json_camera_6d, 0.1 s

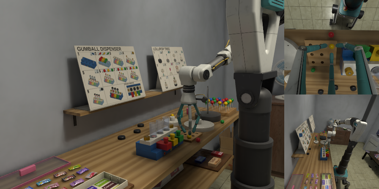R 238 187 1195, 4 99 16, -91 10 -39, 35, tips 0 -24 200, 21 12 200, -20 12 200. Base. Camera 1235, -4 -99 -16
{"arm": {"position": [0.238, 0.187, 1.195], "rotation": [0.402, 0.130, -0.906, -0.915, 0.103, -0.391], "gripper": 0.035, "thumb": [0.000, -0.024, 0.200], "index": [0.021, 0.012, 0.200], "middle": [-0.020, 0.012, 0.200]}, "base": [0.000, 0.000, 0.000]}

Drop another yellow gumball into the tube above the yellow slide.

{"arm": {"position": [0.238, 0.190, 1.196], "rotation": [0.403, 0.132, -0.906, -0.914, 0.103, -0.391], "gripper": 0.035, "thumb": [0.000, -0.024, 0.200], "index": [0.020, 0.012, 0.200], "middle": [-0.021, 0.012, 0.199]}, "base": [0.000, 0.000, 0.000]}
